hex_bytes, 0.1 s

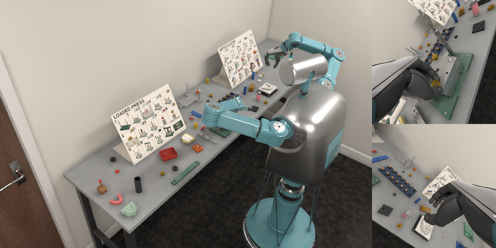R 526 1091 1859, 0 100 0, -75 0 66, 29, tips 15 25 124, 23 69 125, 7 69 125. L 252 1301 1578, 0 100 0, 32 0 -95, 14, tips 17 -34 123, 24 -62 124, 6 -63 124. Base. Camera 1388, 0 64 76, 100 0 0

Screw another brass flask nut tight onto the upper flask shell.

800800800800800800B2A8008008008008008008008008008018008047FB7F397FFFF7FE81D80F8087EE8068037EC807800800800
